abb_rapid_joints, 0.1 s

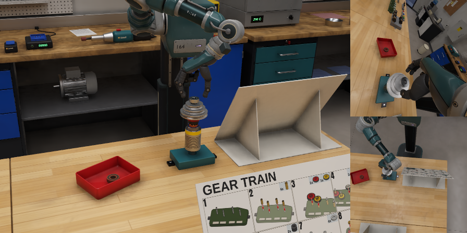R joints 120 11 -125 80 114 -106 161, 542 -83 1106, 0 0 -100, -30 -95 0, 52, tips 14 11 124, 24 79 125, 6 79 125, -10 40 65, -22 40 59. Torso joints 736. Base. Camera 1736 -422 1583, -89 21 -41, 22 97 1
MoveAbsJ [119.9,10.8,-124.8,79.6,113.8,-106.3,161.3], vmax, fine, tool0;
g_MoveTo 52.3;
Set_thumb [13.5,11.3,124.3];
Set_index [23.7,78.6,125.3];
Set_middle [6.4,78.6,125.1];
Set_ring [-9.9,40.3,65.2];
Set_little [-21.5,39.5,59.3];
Set_torso [735.8];
Set_base [0.0,0.0,0.0];

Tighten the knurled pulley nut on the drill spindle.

MoveAbsJ [123.1,12.4,-123.2,83.7,111.9,-106.7,157.0], vmax, fine, tool0;
g_MoveTo 70.6;
Set_thumb [15.2,3.7,123.9];
Set_index [23.6,89.6,125.2];
Set_middle [6.4,89.0,125.0];
Set_ring [-9.9,40.4,66.0];
Set_little [-21.1,39.8,58.7];
